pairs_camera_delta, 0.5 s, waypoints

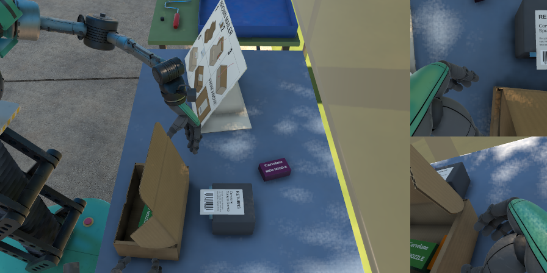R -153 301 816, 11 -24 96, 99 10 -9, 50, tips 15 14 124, 21 79 125, 4 79 125, -13 80 122, -27 82 109. L -74 30 957, -36 90 24, -75 -12 -64, 96, tips 15 10 124, 21 -104 125, 4 -105 125, -13 -105 122, -28 -103 103. Base. Camera 876, 0 -65 -76

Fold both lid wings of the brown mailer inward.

R: position x=+9 y=-40 z=+38 rotation rx=+0.7 ry=-0.9 rz=-0.2 grip=-1 thumb thumb_x=+1 thumb_y=+0 thumb_z=+1 index index_x=+0 index_y=+0 index_z=+0 little little_x=+0 little_y=+0 little_z=+0 | L: position x=+0 y=-27 z=+23 rotation rx=+0.0 ry=-0.3 rz=-0.3 grip=-1 thumb thumb_x=+1 thumb_y=+0 thumb_z=+0 index index_x=+0 index_y=+0 index_z=+0 middle middle_x=+0 middle_y=+0 middle_z=+0 ring ring_x=+0 ring_y=+0 ring_z=+0 little little_x=+0 little_y=+0 little_z=+0 | base forward=+0 left=+0 turn_left=+0.0
